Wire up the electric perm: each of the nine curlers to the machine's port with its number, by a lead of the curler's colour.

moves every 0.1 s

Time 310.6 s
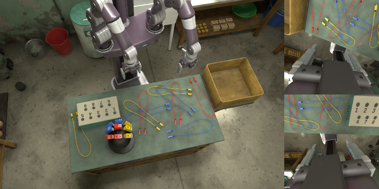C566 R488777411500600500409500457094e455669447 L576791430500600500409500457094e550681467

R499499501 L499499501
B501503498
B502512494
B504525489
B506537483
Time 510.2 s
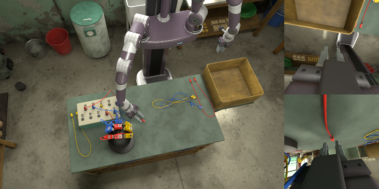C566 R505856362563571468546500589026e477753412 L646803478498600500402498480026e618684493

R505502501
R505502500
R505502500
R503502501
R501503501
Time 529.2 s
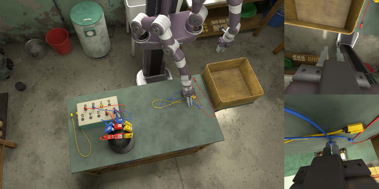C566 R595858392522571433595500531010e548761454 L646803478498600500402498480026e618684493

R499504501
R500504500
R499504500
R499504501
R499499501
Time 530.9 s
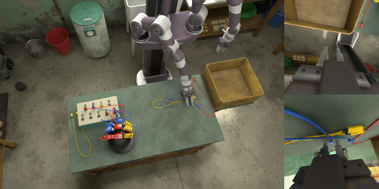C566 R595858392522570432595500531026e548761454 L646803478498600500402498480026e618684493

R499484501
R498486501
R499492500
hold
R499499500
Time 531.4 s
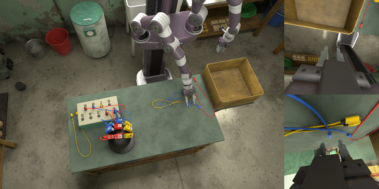C566 R595853392522570432595500531044e548756454 L646803478498600500402498480026e618684493

hold
hold
hold
R498490503
R497483506500501500500
R497488511501504499500
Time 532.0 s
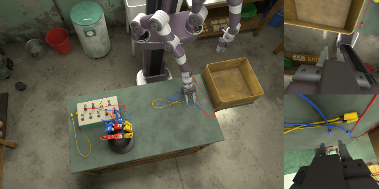C566 R595849393521570432595500530044e548753455 L646803478498600500402498480026e618684493

R496498514501506499500
R497510509500505500500
R499516501
R499511498
R499504499
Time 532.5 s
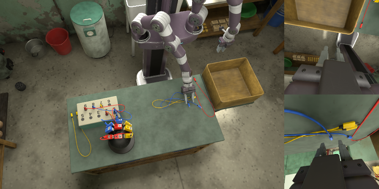C566 R594854396517571431597500524044e550756456 L646803478498600500402498480026e618684493

R499499500500500500500
hold
hold
R500500501500500500482
R500501499
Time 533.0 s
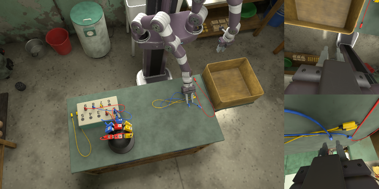C566 R594854396517571432597500524026e550756456 L646803478498600500402498480026e618684493

R500503498
R500503497
R500503497
R499503497
R500503497500501499500
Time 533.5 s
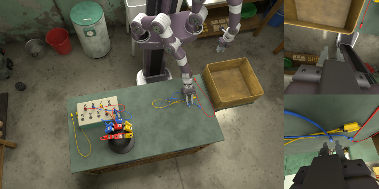C566 R595856394517571432597500524026e550758455 L646803478498600500402498480026e618684493

R500503498
R499504500
R499503501
R499504501
R499503500
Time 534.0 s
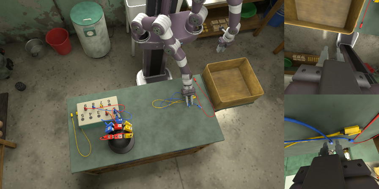C566 R595859394517571431597499523026e550761455 L646803478498600500402498480026e618684493

R499503500
R499504501
R499504501
R499503501
R499499500
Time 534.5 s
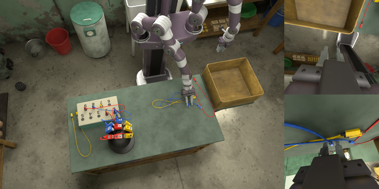C566 R595860394517570431597500523026e551763455 L646803478498600500402498480026e618684493

hold
hold
R499499501
hold
hold
R499499500500500500474
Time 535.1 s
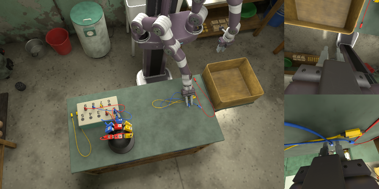C566 R595860394517571432597499523026e551763455 L646803478498600500402498480026e618684493

hold
hold
hold
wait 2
R498487503
R497474505
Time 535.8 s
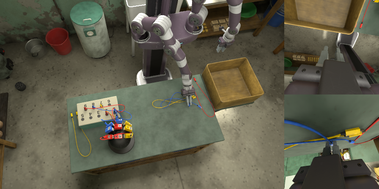C566 R594858394517571432597499524011e550761455 L646803478498600500402498480026e618684493

R494461506499498503500
R490451506498495507500
R483442504497492510500
R476438501496490513500
R470438497496489514500
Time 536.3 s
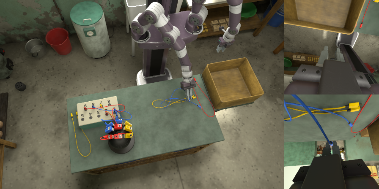C566 R588832396516570430593513535011e545735458 L646803478498600500402498480026e618684493

R466439494496488515500
R464441490496488515500
R463441487496487514500
R464441486496486514500
R464441485495486514500
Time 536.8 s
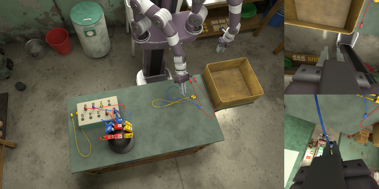C566 R570800390516569429575538554011e528706461 L646803478498600500402498480026e618684493

R465441484494486514500
R467440484494485514500
R471439485493484514500
R474437485492484513500
R480435487491485513500
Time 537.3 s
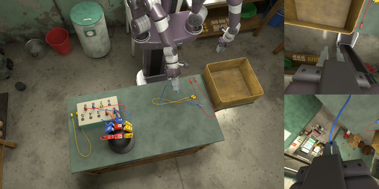C566 R555767381521564426546560565011e512686469 L646803478498600500402498480026e618684493

R487435488490485513500
R494438490490486512500
R499442491491488511500
R503450493492490509500
R504458494492491508500
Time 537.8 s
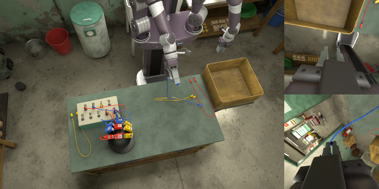C566 R552736376527556422516577561011e507670475 L646803478498600500402498480026e618684493

R504462495493493507500
R504467497494494505500
R504472497494495504500
R503474497495496504500
R503473498495496504500
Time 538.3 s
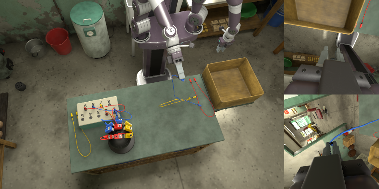C566 R554720374530551419502584553011e505666478 L646803478498600500402498480026e618684493

R504472498494495505500
R505468497493495506500
R506463497493495506500
R508459496493495506500
R508459496493495506500
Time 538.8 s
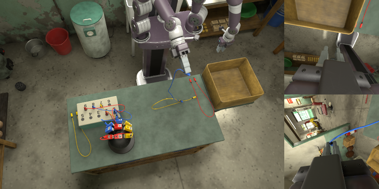C566 R558703372533544416488590543011e504665480 L646803478498600500402498480026e618684493

R507464497495497504500
R505471498
R503483499
hold
hold
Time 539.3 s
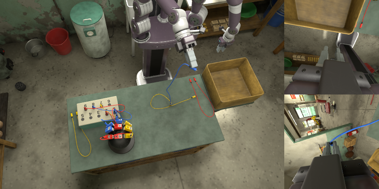C566 R561691371533542415484591539011e505665479 L646803478498600500402498480026e618684493

hold
hold
hold
hold
hold
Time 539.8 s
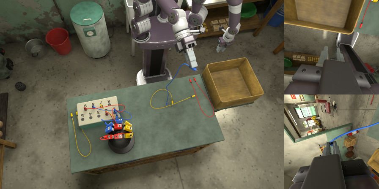C566 R561691371533542415484591539011e505665480 L646803478498600500402498480026e618684493

hold
hold
hold
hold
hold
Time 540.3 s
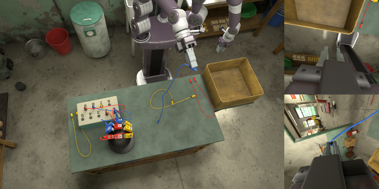C566 R561691371533542415484591539011e505665480 L646803478498600500402498480026e618684493

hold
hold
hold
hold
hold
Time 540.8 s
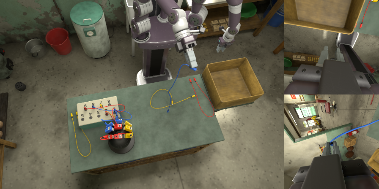C566 R561691371533542415484591539011e505665480 L646803478498600500402498480026e618684493

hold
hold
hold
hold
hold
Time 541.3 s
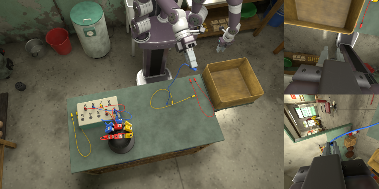C566 R561691371533542415484591539011e505665480 L646803478498600500402498480026e618684493

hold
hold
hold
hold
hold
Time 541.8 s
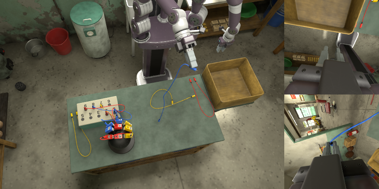C566 R561691371533542415484591539011e505665480 L646803478498600500402498480026e618684493

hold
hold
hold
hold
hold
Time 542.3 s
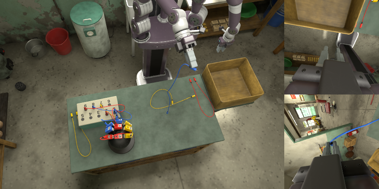C566 R561691371533542415484591539011e505665480 L646803478498600500402498480026e618684493

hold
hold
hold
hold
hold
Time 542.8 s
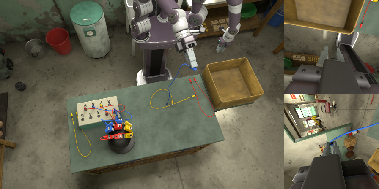C566 R561691371533542415484591539011e505665480 L646803478498600500402498480026e618684493

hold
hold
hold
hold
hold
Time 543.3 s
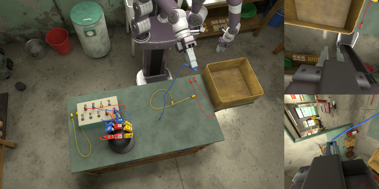C566 R561691371533542415484591539011e505665480 L646803478498600500402498480026e618684493

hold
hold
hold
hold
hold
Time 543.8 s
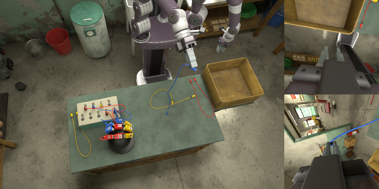C566 R561691371533542415484591539011e505665480 L646803478498600500402498480026e618684493

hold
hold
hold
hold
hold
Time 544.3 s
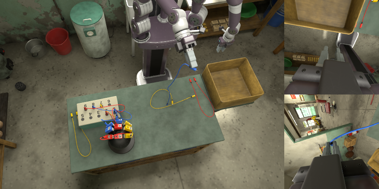C566 R561691371533542415484591539011e505665480 L646803478498600500402498480026e618684493

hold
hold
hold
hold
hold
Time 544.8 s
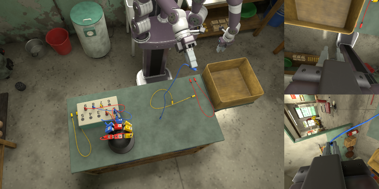C566 R561691371533542415484591539011e505665480 L646803478498600500402498480026e618684493

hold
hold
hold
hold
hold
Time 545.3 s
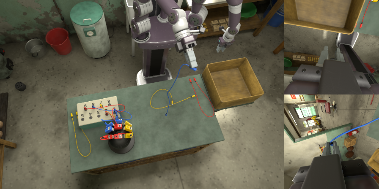C566 R561691371533542415484591539011e505665480 L646803478498600500402498480026e618684493

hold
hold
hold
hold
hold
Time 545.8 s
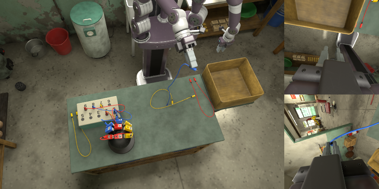C566 R561691371533542415484591539011e505665480 L646803478498600500402498480026e618684493

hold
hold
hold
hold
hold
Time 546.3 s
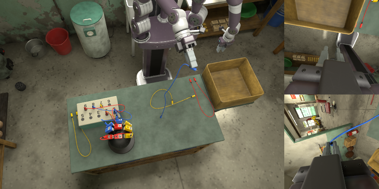C566 R561691371533542415484591539011e505665480 L646803478498600500402498480026e618684493

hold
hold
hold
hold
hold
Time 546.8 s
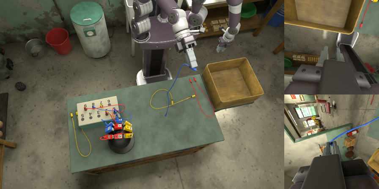C566 R561691371533542415484591539011e505665480 L646803478498600500402498480026e618684493

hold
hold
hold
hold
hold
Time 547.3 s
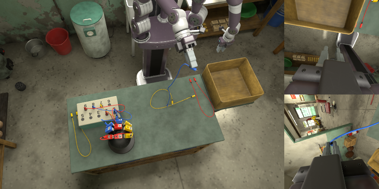C566 R561691371533542415484591539011e505665480 L646803478498600500402498480026e618684493

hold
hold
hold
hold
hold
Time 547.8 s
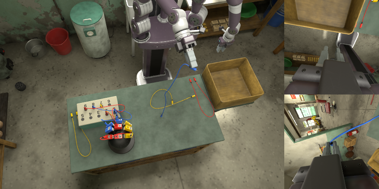C566 R561691371533542415484591539011e505665480 L646803478498600500402498480026e618684493

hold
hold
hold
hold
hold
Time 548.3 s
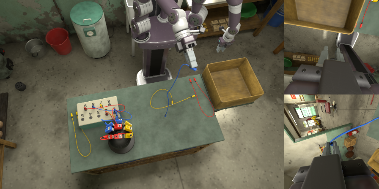C566 R561691371533542415484591539011e505665480 L646803478498600500402498480026e618684493

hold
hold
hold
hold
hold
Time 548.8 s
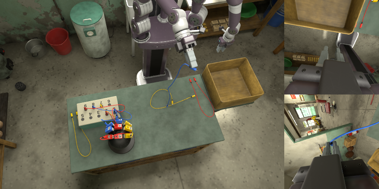C566 R561691371533542415484591539011e505665480 L646803478498600500402498480026e618684493

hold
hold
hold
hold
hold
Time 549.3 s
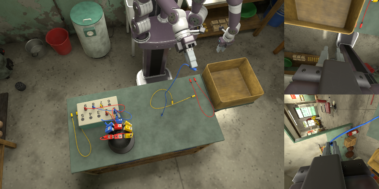C566 R561691371533542415484591539011e505665480 L646803478498600500402498480026e618684493

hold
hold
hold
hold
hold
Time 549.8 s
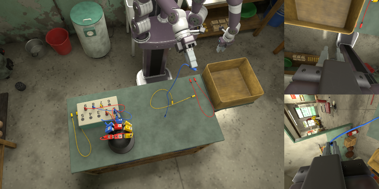C566 R561691371533542415484591539011e505665480 L646803478498600500402498480026e618684493

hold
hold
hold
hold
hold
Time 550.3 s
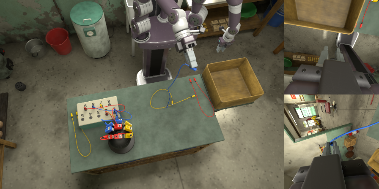C566 R561691371533542415484591539011e505665480 L646803478498600500402498480026e618684493

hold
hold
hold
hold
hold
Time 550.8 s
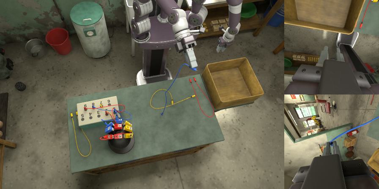C566 R561691371533542415484591539011e505665480 L646803478498600500402498480026e618684493

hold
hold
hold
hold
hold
